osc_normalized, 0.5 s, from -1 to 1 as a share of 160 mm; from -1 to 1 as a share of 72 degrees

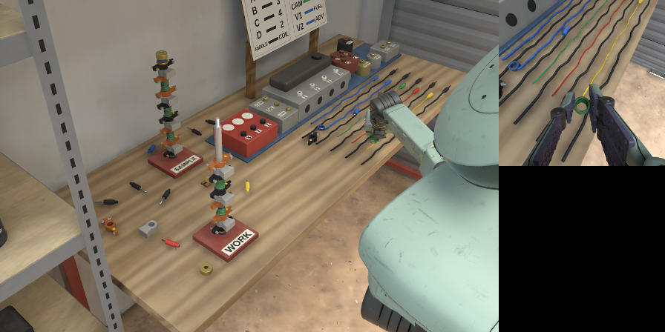R 776 -636 793, 42 -49 -76, -75 -66 0, 21. Base. Camera -7 503 1674, 62 -50 -61, -63 -78 0

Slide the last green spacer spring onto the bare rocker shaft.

[0.027, 0.667, 0.465, -0.002, 0.000, 0.299, 0.69, 0.000, 0.000, 0.000]
